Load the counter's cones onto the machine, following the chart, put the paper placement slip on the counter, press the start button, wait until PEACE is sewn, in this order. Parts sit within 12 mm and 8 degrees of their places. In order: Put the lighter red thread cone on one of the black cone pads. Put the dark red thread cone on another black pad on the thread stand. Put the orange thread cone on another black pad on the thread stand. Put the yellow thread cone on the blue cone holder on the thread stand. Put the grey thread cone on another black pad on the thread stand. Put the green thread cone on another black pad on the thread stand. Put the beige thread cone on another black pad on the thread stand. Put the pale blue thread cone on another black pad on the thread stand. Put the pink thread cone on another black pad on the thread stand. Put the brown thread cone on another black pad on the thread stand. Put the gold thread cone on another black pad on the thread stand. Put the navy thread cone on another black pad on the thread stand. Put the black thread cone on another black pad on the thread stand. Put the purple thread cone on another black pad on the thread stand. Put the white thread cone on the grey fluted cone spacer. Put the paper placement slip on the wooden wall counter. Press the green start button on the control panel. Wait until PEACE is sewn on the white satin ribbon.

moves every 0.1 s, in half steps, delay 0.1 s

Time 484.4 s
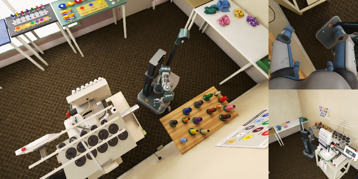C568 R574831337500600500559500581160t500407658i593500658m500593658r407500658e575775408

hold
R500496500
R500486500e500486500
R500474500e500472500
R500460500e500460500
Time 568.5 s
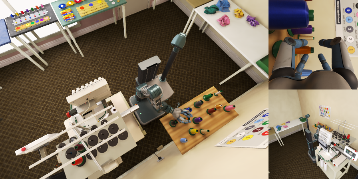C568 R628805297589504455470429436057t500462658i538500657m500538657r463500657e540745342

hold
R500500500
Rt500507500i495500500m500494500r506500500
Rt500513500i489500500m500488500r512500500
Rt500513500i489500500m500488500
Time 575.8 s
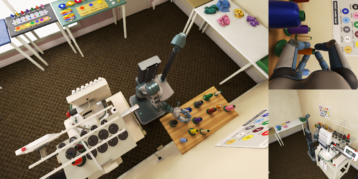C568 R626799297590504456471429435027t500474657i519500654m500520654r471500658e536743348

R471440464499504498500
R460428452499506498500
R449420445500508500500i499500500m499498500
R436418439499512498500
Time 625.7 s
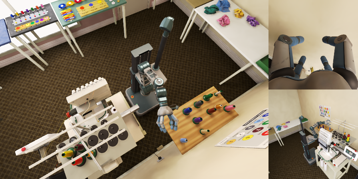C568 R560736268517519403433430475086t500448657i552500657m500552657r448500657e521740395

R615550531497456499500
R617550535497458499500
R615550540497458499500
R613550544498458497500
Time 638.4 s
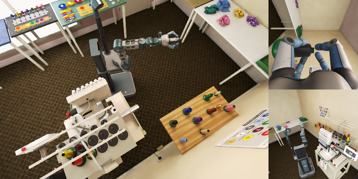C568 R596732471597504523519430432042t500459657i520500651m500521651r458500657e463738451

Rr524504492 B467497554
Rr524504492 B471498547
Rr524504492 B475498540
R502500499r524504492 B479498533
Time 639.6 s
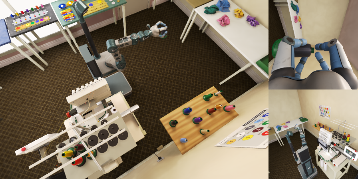C568 R573732503588504547536430439042t500459657i520500651m500521651r458500657e447738451

Rr524505492
Rr524505492
Rr524505492
Rr524505492
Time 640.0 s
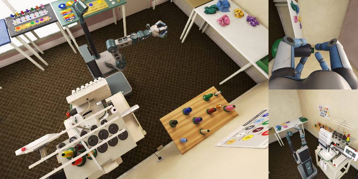C568 R573732504588504546535430438042t500459657i520500651m500521651r458500657e447738451

R500500500r524505492
Rr524505492
Rr524505492 B500500500
Rr524505492 B497500500
Rr524505492 B491500500
Rr524505492 B485500498
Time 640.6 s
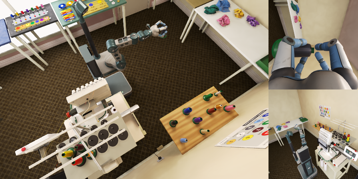C568 R573732504588504547536430439042t500459657i520500651m500521651r458500657e447738451

Rr524505492 B479500495
Rr524505492 B474500493
Rr524505492 B469501492
Rr524505492 B463501491
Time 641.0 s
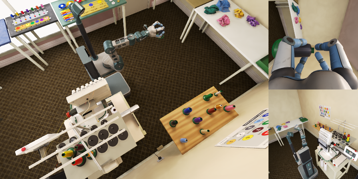C568 R566732502588504548536430439042t500459657i520500651m500521651r458500657e440738447

Rr524505492 B458501493
Rr524505492 B454501494
Rr524505492 B449502494
Rr524505492 B445502494
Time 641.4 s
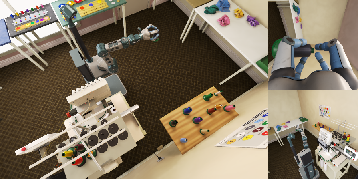C568 R549732491588504547536430439042t500459657i520500651m500521651r458500657e424738438

Rr524505492 B441502497
Rr524505492 B438502499
Rr524505492 B436502500
Rr524505492 B433501501
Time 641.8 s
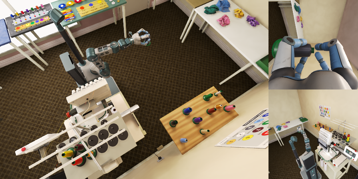C568 R527732477589504546535430438042t500459657i520500651m500521651r458500657e402738424

Rr524505492 B431501502
Rr524505492 B429501501
Rr524505492 B428501501
Rr524505492 B427501502
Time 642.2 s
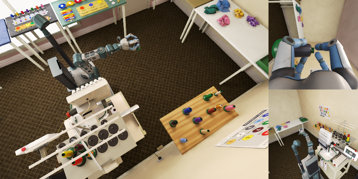C568 R501732461589504546535430438042t500459657i520500651m500521651r458500657e375738409

Rr524505492 B428501502
Rr524505492 B428501502
Rr524505492 B429500502
Rr524505492 B430500502
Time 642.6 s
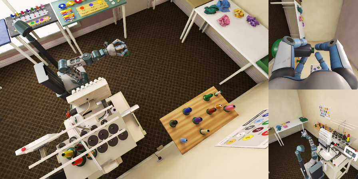C568 R473732445589504546535430438042t500459657i520500651m500521651r458500657e347738393

Rr524505492 B431500500
Rr524505492 B434501499
Rr524505492 B437500500
Rr524505492 B440500501
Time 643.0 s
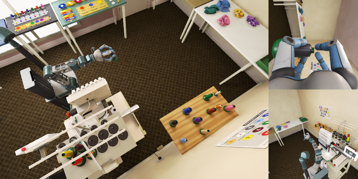C568 R446732430589504546535430438042t500459657i520500651m500521651r458500657e320738378

Rr524505492 B443500501
Rr524505492 B447500499
Rr524505492 B451500500
Rt499513497r524505492 B455500500
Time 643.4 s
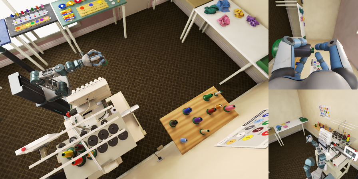C568 R424732418589504546535430438042t500459657i520500651m500521651r458500657e298738366

Rr524505492 B460500500
Rr524505492 B466500500
Rr524505492 B471500500
Rr524505492 B476500500
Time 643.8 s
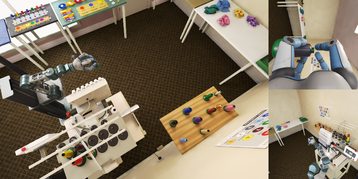C568 R408732409589504546535430438043t500459657i520500651m500521651r458500657e283738357

Rr524505492 B482500500
Rr524505492 B488500500
Rr524505492 B494500499
Rr524505492
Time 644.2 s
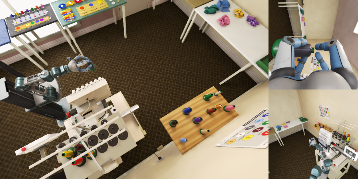C568 R401732405589504546535430438043t500459657i520500651m500521651r458500657e275738353

Rr524505492
Rr524505492
Rr524505492
Rr524505492
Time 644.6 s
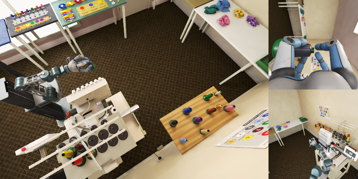C568 R401732405589504546535430438043t500459657i520500651m500521651r458500657e275738353

Rr524505492
Rr524505492
Rr524505492
Rr524505492
Rr524505492
R499498498r524505492
R494494485499500503500r524505492
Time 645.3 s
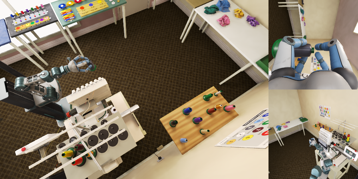C568 R401732405589504546535430438043t500459657i520500651m500521651r458500657e275738353

R486490469498500504500r524505492
R475482445497502506500r524505492
R467476424496506509500r524505492
R455472404494510510500r524505492
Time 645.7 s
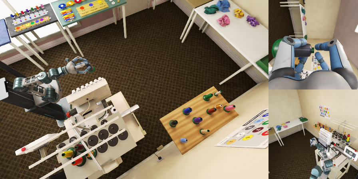C568 R398730398589507545537430439043t500459657i520500651m500521651r458500657e272738351

R447470390493512511500r524505492
R440468382494518510500r524505492
R436470382496524509500r524505492
R431472387496528509500r524505492
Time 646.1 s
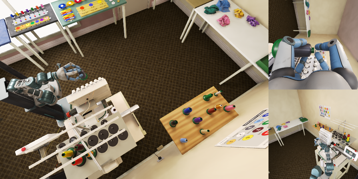C568 R387724376592516536536430438043t500459657i520500651m500521651r458500657e262739350

R431474387496530509500r524505492
R435474385496532509500r524505492
R443474383498536508500r524505492
R457476384499536505500r524505492
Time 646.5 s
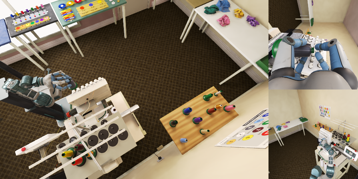C568 R373719351596522515527430433043t500459657i520500651m500521651r458500657e252741351

R476478384499534503500r524505492
R498480385498532501500r524505492
R512482391500530500500r524505492
R529484395499526498500r524505492
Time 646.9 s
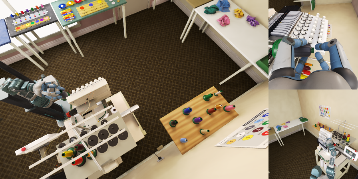C568 R367714326596525491512430429043t500459657i520500651m500521651r458500657e252739351

R538486394497524495500r524505492
R547490391498522492500r524505492
R556492390498522492500r524505492
R564494388497520490500r524505492
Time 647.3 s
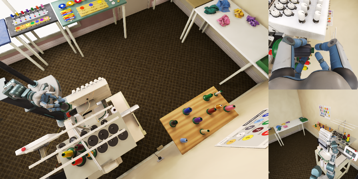C568 R374711303594522475498429429043t500459657i520500651m500521651r458500657e262737347

R570496390496516489500r524505492
R571500388492514486500r524505492
R573502392492514486500r524505492
R568504407494512485500r524505492
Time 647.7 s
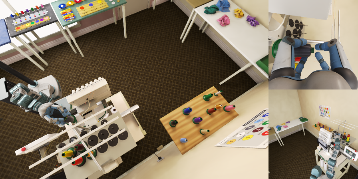C568 R388711279592515463485428432043t500459657i520500651m500521651r458500657e278737337

R557504423495510487500r524505492
R539502444494508490500r524505492e541518467
R525500464496506493500r524505492
R513498483r524505492
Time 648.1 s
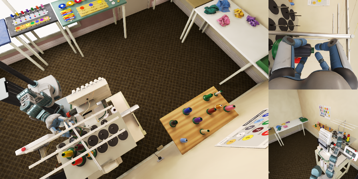C568 R400712262589507456474427437043t500459657i520500651m500521651r458500657e291741328

Rr524505492
Rr524505492
Rr524505492
Rr524505492
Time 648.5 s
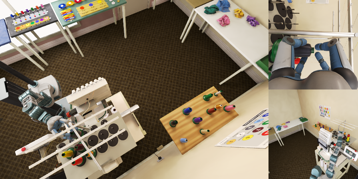C568 R402711259589505455472427438043t500459657i520500651m500521651r458500657e293742326

R502502503r524505492
R502506503501502497500r524505492
R502512503r524505492
R502518503r524505492
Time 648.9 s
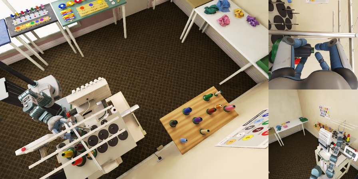C568 R402712260589504454471427438043t500459657i520500651m500521651r458500657e292741327

R500524500r524505492
R500532500r524505492
R498536501r524505492
R499540503r524505492
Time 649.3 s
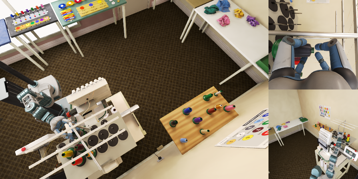C568 R402718260589504454471427438043t500459657i520500651m500521651r458500657e290740329

R500540500r524505492
R500540500r524505492
R500536500r524505492
R500528500r524505492
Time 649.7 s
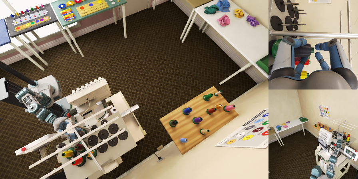C568 R402727260589504454471427438043t500459657i520500651m500521651r458500657e287740331

R500520500r524505492
R498514501r524505492
R498506501r524505492
Rr524505492
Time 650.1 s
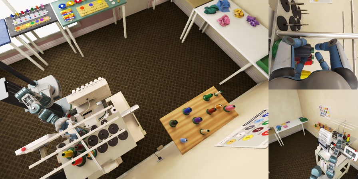C568 R402731260589504454471428438043t500459657i520500651m500521651r458500657e286739331

Rr524505492
Rr524505492
Rr524505492
Rt500510498r519503495
Rt500503499r506501498
Rt500499500i501500500m500501500r499500500
Rt500497500i503500500m500503500r497500500
Rt500495500i506500501m500506501r496500500
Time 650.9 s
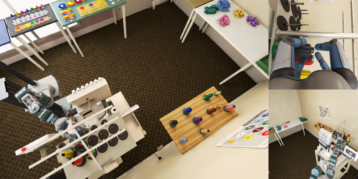C568 R402731260589504454471427438044t500458658i520500651m500521651r456500657e286739331

Rt500492500i519500504m500518504r493500500
Rt500492500i521500505m500520505r493500500
Rt500498500i518500504m500518504r496500500
Rt500502500i511500503m500511503r502500500
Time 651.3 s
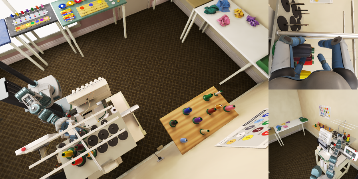C568 R402731260589504454471427438069t500449658i538500655m500538655r449500657e286739331

R500500500t500504500i506500502m500506502r504500500
Ri504500501m500504501
hold
hold
R500486500
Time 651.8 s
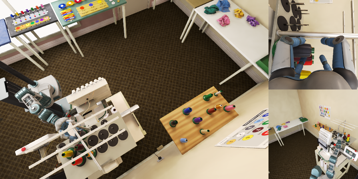C568 R402731260589504454471427438074t500453658i546500658m500546658r452500658e286739331

R500470500
R500448500
R496436505
R481452523501496502500
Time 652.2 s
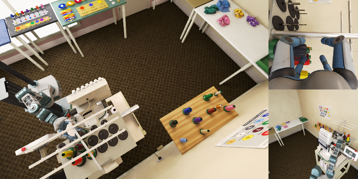C568 R402725260589504454471427438075t500453658i547500658m500547658r452500658e288740331

R465480546501492502500
R444494567502490503500
R432496582503488505500e414486543
R426494595503486505500e408492545
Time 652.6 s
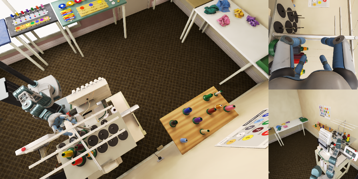C568 R395719268591506458475428436075t500453658i547500658m500547658r452500658e281738335

R423494601502484508500t500501500i499500500m500499500r501500500e408498549
R428494607502482508500t500504499i494500499m500494499r506500499e416504547
R434496608502482508500t500501500i499500500m500499500r501500500
R443498608504482507500r501500500
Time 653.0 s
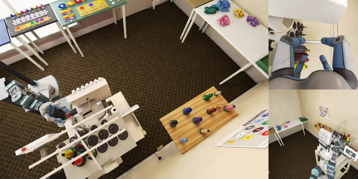C568 R380718290594510468485428433073t500454657i546500657m500546657r453500657e262737345

R454500608504480507500
R469502604503478505500
R478504601500478504500
R488506607500478504500
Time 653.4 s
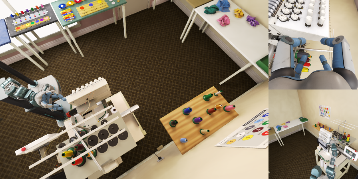C568 R370718312597514481496429430072t500454658i545500657m500545657r455500657e249740352

R497508613500476504500
R511510614502474503500
R523512610502474503500
R537514610500472504500
